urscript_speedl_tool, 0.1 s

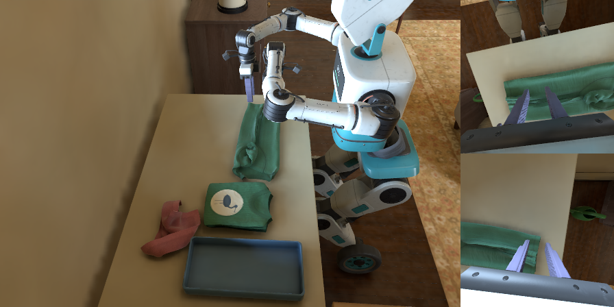R 44 983 1298, 7 99 -9, 19 7 98, 42. L 129 965 1182, -1 100 -5, -15 -5 -99, 42. Base. Camera 1790, -3 72 70, 100 5 0

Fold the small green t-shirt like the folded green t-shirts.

speedl(in_tool([0.002, -0.002, 0.006, 0.00, 0.00, 0.00]), a=5) # right
rq_move(172) # right
speedl(in_tool([0.049, -0.160, 0.018, 0.00, 0.02, 0.05]), a=5) # left
rq_move(172) # left
set_base([0.000, 0.000, 0.00])
